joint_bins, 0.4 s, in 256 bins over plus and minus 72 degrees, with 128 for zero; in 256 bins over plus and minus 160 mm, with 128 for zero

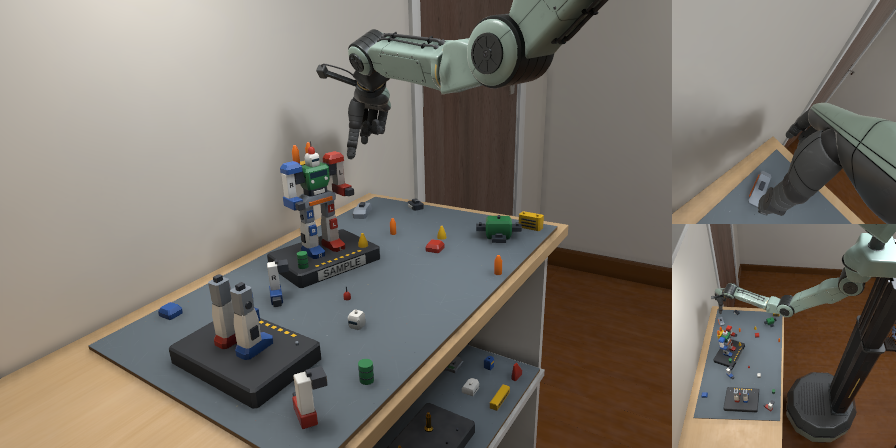R joints 18 41 55 -24 -62 60, 802 -287 183, 23 6 -97, 36 -93 3, 72, tips 20 -6 148, 20 118 150, 8 52 90, -13 48 80. Torso joints 792. Base. Camera 34 723 476, 60 -71 -36, -78 -62 -8

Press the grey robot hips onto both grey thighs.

128 128 127 128 129 128 160 128 128 128 128 128 128 128 128 128 128 128 128 98 128 128 128
